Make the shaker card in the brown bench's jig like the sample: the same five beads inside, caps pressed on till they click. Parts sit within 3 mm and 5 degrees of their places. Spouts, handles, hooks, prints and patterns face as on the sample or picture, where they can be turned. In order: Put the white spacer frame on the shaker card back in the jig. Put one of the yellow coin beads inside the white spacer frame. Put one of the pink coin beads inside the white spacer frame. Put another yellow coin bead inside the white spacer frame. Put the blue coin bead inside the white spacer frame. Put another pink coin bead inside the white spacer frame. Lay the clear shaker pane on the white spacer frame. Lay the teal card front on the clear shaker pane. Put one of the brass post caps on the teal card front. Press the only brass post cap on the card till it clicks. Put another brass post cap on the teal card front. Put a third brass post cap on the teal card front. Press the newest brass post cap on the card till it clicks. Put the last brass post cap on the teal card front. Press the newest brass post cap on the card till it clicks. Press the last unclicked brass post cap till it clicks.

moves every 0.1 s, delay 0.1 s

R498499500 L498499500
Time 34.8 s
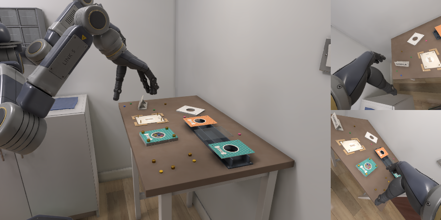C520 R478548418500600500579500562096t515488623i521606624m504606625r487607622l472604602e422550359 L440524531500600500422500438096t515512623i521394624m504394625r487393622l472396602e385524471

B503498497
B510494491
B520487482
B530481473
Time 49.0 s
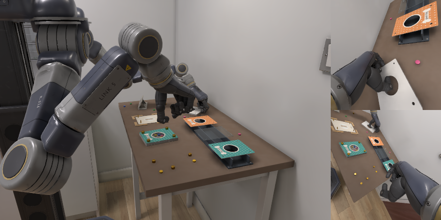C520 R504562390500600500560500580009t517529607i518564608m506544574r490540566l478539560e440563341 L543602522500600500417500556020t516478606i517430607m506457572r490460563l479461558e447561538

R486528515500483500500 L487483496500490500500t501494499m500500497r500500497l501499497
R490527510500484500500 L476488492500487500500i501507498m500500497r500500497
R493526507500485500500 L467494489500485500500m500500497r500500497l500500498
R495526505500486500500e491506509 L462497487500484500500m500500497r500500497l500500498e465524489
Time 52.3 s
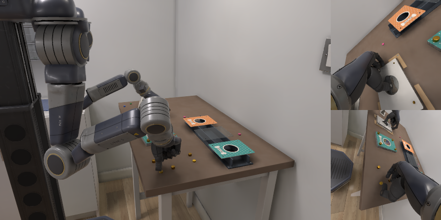C520 R498599396500600500521500598009t517529607i518564608m506544574r490540566l478539560e434585386 L493604505499600498404499473020t517478607i517430608m506455562r490457555l478458551e400583477

Lt500502500i500498500
Lt499504500i499497500
Lt498505500i499496500
L499500500t499504500i499495499m500501505r500501502l500501501
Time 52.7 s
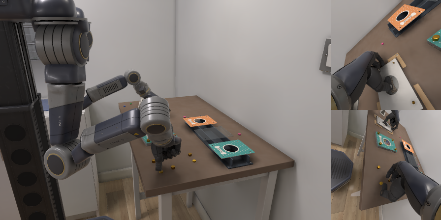C520 R498599396500600500521500598009t517529607i518564608m506544574r490540566l478539560e434585386 L493605505499600498404499473025t517481607i517427608m506455562r490457555l478458551e400583477

Li499496500m500501506r500502506l501502505
Lm500500506r500504506l500502504
Li500499500m500500506r500502506l501502506
Lm500500505r500500504
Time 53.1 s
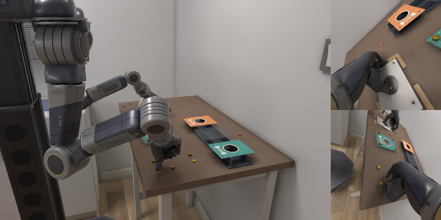C520 R498599396500600500521500598009t517529607i518564608m506544574r490540566l478539560e434585386 L493605505499600498404499473030t516484607i516423608m506456568r490460561l478460555e400583477

Lm500501505r500499503l501501504
Lr500500502
Lr500500502
hold
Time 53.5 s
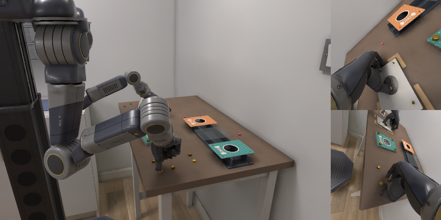C520 R498599396500600500521500598009t517529607i518564608m506544574r490540566l478539560e434585386 L493605505499600498404499473029t516484607i516422607m506457574r490459565l479461559e400583477

R499500500 L499499500
R499506500 L499493501
R500513500t500504500i500497500 L499486501
R500515500t500505500i500495500 L500481501500504500500
R499514500 L502478501500508499500t500498499i500503500
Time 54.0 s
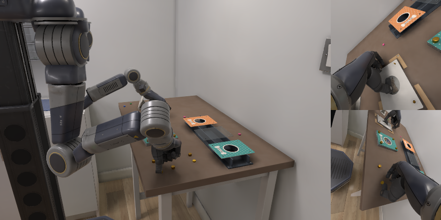C520 R499602395500600500521500598007t517531607i518563608m506544574r490540566l478539560e434586392 L493601505499600498404499473029t516484607i516422607m506457574r490459566l479461559e402584483

R498509501499500500500t500503500i500495500 L506477503500511499500t501488499i501511500
Ri500495500 L510477505500512500500i501512501
R499500500 L515481508500514500500t501490500i501510500
Rt500502500i500495500 L520485510500516500500t501495500
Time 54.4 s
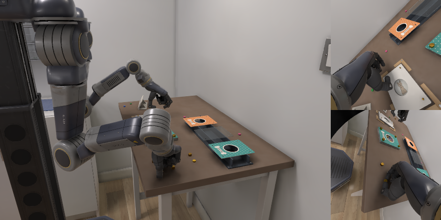C520 R498606396500600500521500598001t517535607i518558608m506544574r490540566l478539560e434586396 L496591506499600499400499490014t517474606i517433608m506457574r490459566l479461559e410585509

Rt500500499i500499499m500500499r500500499 L523487512500517500500t500506500m500500499
Rm500500497r500500497l501500498 L525489512500517499500t500505500m500500501
Rt501502498i501497499 L526490512499517499500t501500500
R499499499m500500497r500500497l501500497 L526491512500518499500t500497500m500500501e523478535
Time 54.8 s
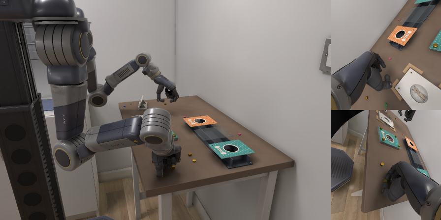C520 R498606396500600500521500598001t517534606i519557607m506544572r490540564l479539559e434586396 L507586512499600500401499516015t517476606i518435608m506457574r490459566l479461559e421577529

R499493500m500500497r500501498 L524492512500517499500t500496500
R499487501i500498499r500501498l500501498e501499486 L522492510500516499500t499499500i500502500
R497483508t500503499i500498499 L518493508500515499500t500499499i500503499m500500497r500500498l500499498
R496483516m500500499r499501499l500501499 L514494507500513499500t500500499i500501500m500499500r500501500l500499500
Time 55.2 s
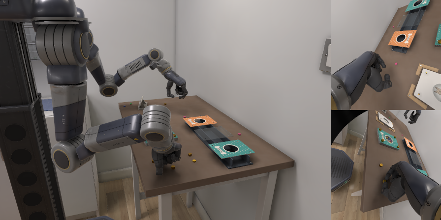C520 R498602396500600499521501598000t518535606i519555608m506544569r491541562l479540556e434586392 L518583516499600500409500541011t517472606i518436608m506457574r490459566l479461559e430568540

R496489522 L508496504500510499500t501498500i500499500l500500501
R497495525 L503498502500507499500
R496498525 L502499501500505500500m500500501
R495499527 L502499501500504500500
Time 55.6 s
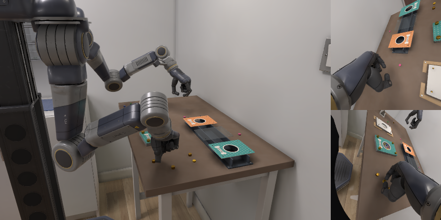C520 R497598406500600499521501598000t518535606i519555608m506544568r490541561l479540555e434585399 L522581518500600500415500553010t518470606i518436608m506456574r491460566l479461560e434565542

R494499537e491497524
R492498548e486495524 L499499500500501500500
R491498552e484493524
R491498553501500500500e485493520
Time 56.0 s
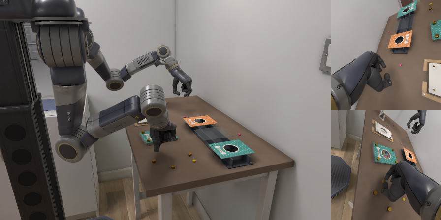C520 R495597424500600499521501598000t518535606i519555608m506544568r490541561l479540555e428583411 L522581519500600500417500556009t518470606i518436608m506456575r491460566l479461560e434564543

R492498553e487495513
R492498552e491496509
R492498552e493496510
R492498553e495494514
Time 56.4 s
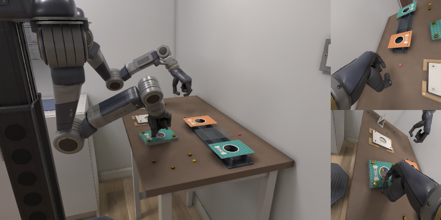C520 R492597448499600499521501598000t518535606i519555608m506544568r490541561l479540555e424581416 L522581519500600500417500556009t518470606i518436608m506456575r491460566l479461560e434564543

R492498553e495492519
R492498552
R492498552
R492498552
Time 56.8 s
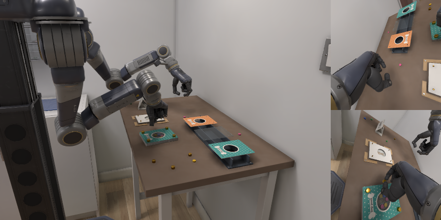C520 R489596472499600499521501598000t518535606i519555608m506544568r490541561l479540555e421577426 L522581519500600500417500556009t518470606i518436608m506456575r491460566l479461560e434564543

R492498550
R493499547
R494505537
R495512525
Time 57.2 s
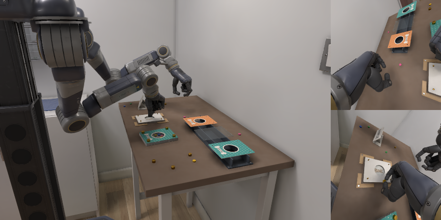C520 R486596494500600499520501598000t518535606i519555608m506544568r490541561l479540555e420571436 L522581519500600500417500556009t518470606i518436608m506456575r491460566l479461560e434564543

R497516512
R499516503t500502500
R500510499t500501500i500499500
Rt500499500i500501500
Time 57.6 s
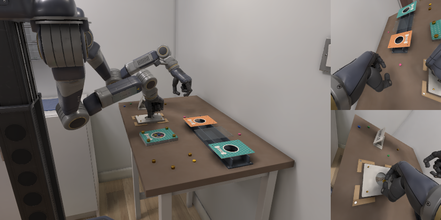C520 R485603499500600500521501598000t517535606i519555608m506544568r490541561l479540555e420571435 L522581519500600500417500556009t518470606i518436608m506456575r491460566l479461560e434564543

R499500498t500497500i500503500
Rt500496500i500504500
Rt500494501i499508500m500500502r500500502l500500501
Rt500497500m500500504r500499503l500499502
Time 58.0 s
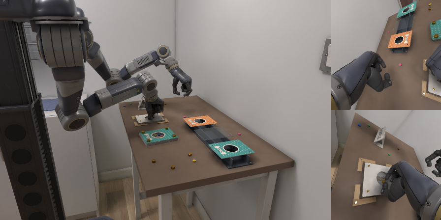C520 R485603499500600500521500598004t517532606i519559608m506544568r490541561l479540555e420572434 L522581519500600500417500556009t518470606i518436608m506456575r491460566l479461560e434564543

Rm500500505l500499503
Rr500499503
Rm500500502r500500502
Rm500500501l501500501
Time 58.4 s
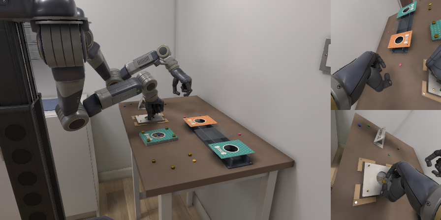C520 R485603499500600500521500598009t517530606i518564608m506543574r490540565l479539559e420572434 L522581519500600500417500556009t518470606i518436608m506456575r491460566l479461560e434564543

Rr500500501
hold
Rl500500501
hold
L500499498
R500499498 L500499497
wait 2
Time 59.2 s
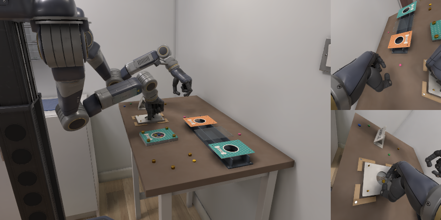C520 R485603499500600500521500598009t517530606i518564608m506543574r490540566l478539560e420572434 L522581518500600500417500556009t518470606i518436608m506456575r491460566l479461560e434564543

R499500498
hold
Re505504496
Re511509491
Re514511487
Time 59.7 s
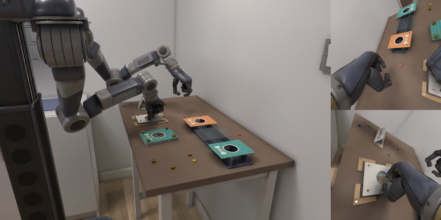C520 R485603498500600500521500598009t517530606i518564608m506543574r490540566l478539560e422574432 L522581518500600500417500556009t518470606i518436608m506456575r491460566l479461560e434564543

Re515511487
Re515509488
R499495499500501500500 L500502496
R499489499500502500500 L501506490
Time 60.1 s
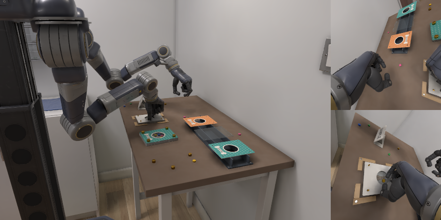C520 R485602498500600499521501598009t517530606i518564608m506543574r490540566l478539560e427577427 L523582518500600500417500556009t518470606i518436608m506456575r491460566l479461560e434565542

R501485494500504500500 L503512482
R505486485500508500500 L506518475
R511490474500511500500 L507524474
R516495464500512500500 L505527480
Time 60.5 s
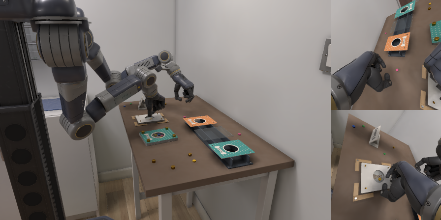C520 R488597492500600499532501595009t517530606i518564608m506543574r490540566l478539560e426577426 L525590509500600500417500556009t518470606i518436608m506456575r491460566l479461560e435568538

R518498458500513500500 L502525489
R519499455500514500500e505510476 L500520496
R519499454500515500500e506510474 L499512499
R520499454500516500500e505508475 L499504499
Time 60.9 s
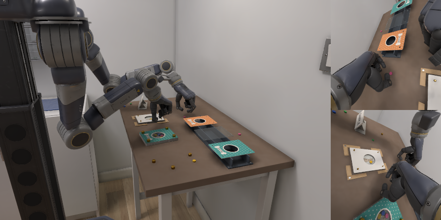C520 R496596473500600500552500586009t517530606i518564608m506543574r490540566l478539560e427582416 L526599506500600500417500556009t518470606i518436608m506456575r491460566l479461560e433571535

R520499454500517500500e505507476
R520499454500518500500e506506476
R519499455500518500500e507505475
R519499454500517500500e509504471
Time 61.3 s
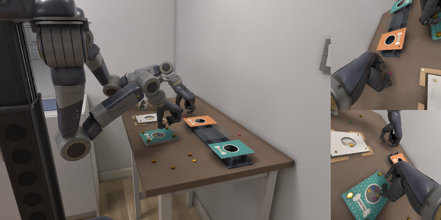C520 R505596453500600500573500569009t517530606i518564608m506543574r490540566l478539560e430585404 L526599506500600500417500556009t518470606i518436608m506456575r491460566l479461560e433571535

R519499454500517500500e509503473
R520499454499517500500e501500492
R519499455499517500500e497499505
R519500455500516500500
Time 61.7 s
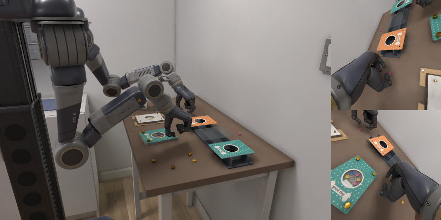C520 R514595433500600500588500548009t517530606i518564608m506543574r490540566l478539560e431585399 L526599506500600500417500556009t518470606i518436608m506456575r491460566l479461560e433571534

R519500455500515500500
R519499455499514500500
R516500461499513500500
R513502469500512500500
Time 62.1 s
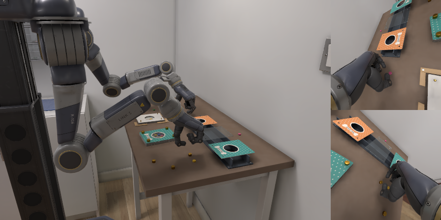C520 R523595414499600500596501528009t517530606i518564608m506543574r490540566l478539560e435585392 L526599506500600500417500556009t518470606i518436608m506456575r491460566l479461560e433571534

R508505480500509499500
R503509490500506499500
R500509497500504500500
hold
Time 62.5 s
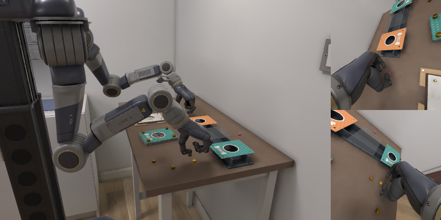C520 R525599409500600501598500517009t517530606i518564608m506543574r490540566l478539560e433585396 L526599506500600500417500556009t518470606i518436608m506456575r491460566l479461560e433571534

hold
L499500499
L499506500
L498513501500499499500t499496500i500504500e495502499
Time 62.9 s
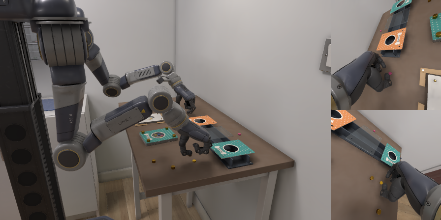C520 R525599409500600500599500517009t517530606i518564608m506543574r490540566l478539560e433585396 L526600506500600500417500556009t518470606i518436608m506456575r491460566l479461560e433571534

L498516501i500505500e494503498
L499514501500500500500t500496500
L499508500i500505500
L499502499t500498500i500505500
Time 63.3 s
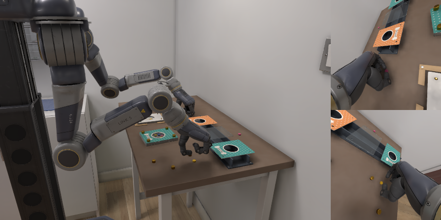C520 R525599409500600500599500517009t517530606i518564608m506543574r490540566l478539560e433585396 L525605507500600500417500556002t518466606i518440608m506456574r491460566l479461560e431572533

Li501505500
Lt500498500i501505500
R499500500 Lt500500499i500501499m500500499l500500499
Li500501499m500500497r500499498l500500498
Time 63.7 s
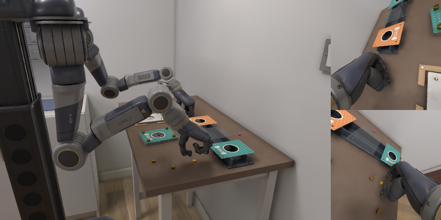C520 R525599409500600500599500517009t517530606i518564608m506543574r490540566l478539560e433585396 L525605506500600500417501556000t517465607i519444608m506456574r491460566l479461560e431572533

Lr500500497l501500497
L499499500t500497499i500503499m500500497
L499493500m500500497r500500497l500499498
L497486499t501497499m500500497
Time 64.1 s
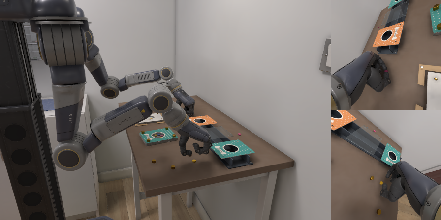C520 R525599409500600500599500517009t517530606i518564608m506543574r490540566l478539560e433585396 L525604506500600500417500556000t517465606i519445608m506456571r491460563l479461557e431572534

L490481498l500499499
L481481497r499499499l500499499
L466488493
L453494490
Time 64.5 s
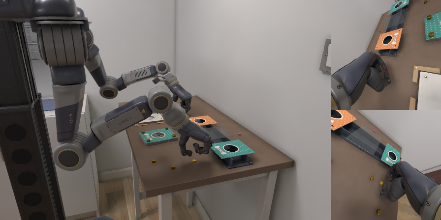C520 R525599409500600500599500517009t517530606i518564608m506543574r490540566l478539560e433585396 L517598505501600500417501555000t518465606i519445608m506456569r490459561l479459555e425575532

L447496490
L447496490e461519460
L452497490e468516452
L457498491
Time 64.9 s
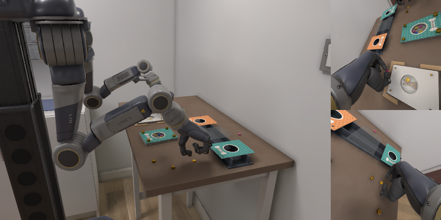C520 R525599409500600500599500517009t517530606i518564608m506543574r490540566l478539560e433585396 L495596501501600500417501555000t518465606i519445608m506456569r490459561l478459555e408583514

L464501493
L471506494e502498414
L479513494e504491429
L487518496e500491458
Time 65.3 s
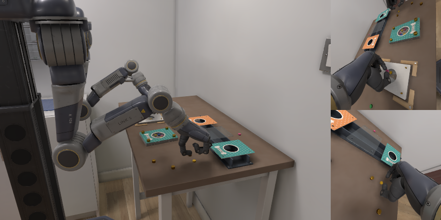C520 R525599409500600500599500517009t517530606i518564608m506543574r490540566l478539560e433585396 L482598499501600499417501555000t518465606i519445608m506456569r490459561l478459555e407583479

L494516499t500499500i500501500e499496481
Lt500499500i500501500
L499502500t500502500i500499500
L499500500t500503501i500497500
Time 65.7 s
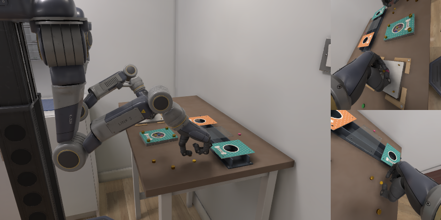C520 R525599409500600500599500517009t517530606i518564608m506543574r490540566l478539560e433586396 L481603498500600500417500556000t518465606i519445608m506456569r490459561l478459555e406582474

Lt500505500i499495500
Li499492500m500500502r500500502l500500501
Lm500501503l500501503
Lm500501503r500500503l501502503
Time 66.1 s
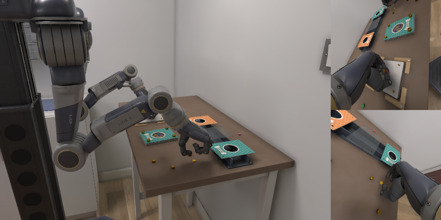C520 R525599409500600500599500517009t517530606i518564608m506543574r490540566l478539560e433586396 L481603498500600500417500556008t518470606i518437608m506457570r490459562l478460556e406582474

Lm500500502l501501503
Lm500499503r500500502
Lr500500502l500500501
hold
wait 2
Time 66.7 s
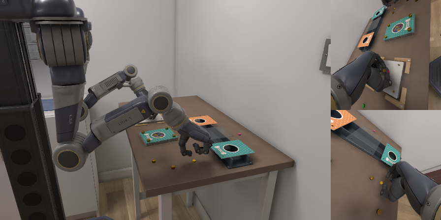C520 R525599409500600500599500517009t517530606i518564608m506543574r490540566l478539560e433586396 L481603498500600500417500556009t518470606i518436608m506456574r490459566l478461559e406582474

hold
L499500501
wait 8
R499507500 L499491501500501500500
R499513501t500504500i500495500e490497527 L498484503500502500500
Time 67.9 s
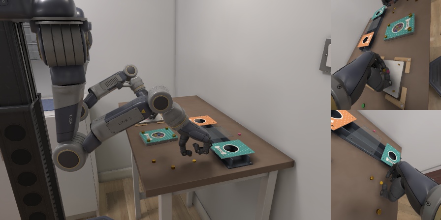C520 R525599409500600500599500517009t517530606i518564608m506543574r490540566l478539560e432585398 L481602499500600500417500556009t518470606i518436608m506456574r490459566l478461559e407583476

R499515501499500500500t500505500 L492483511500505500500
R499514501i500495500 L484485520500508500500
R499509500i501494500 L476489531500510500500
Rt500501500i501494500 L471494537500511500500
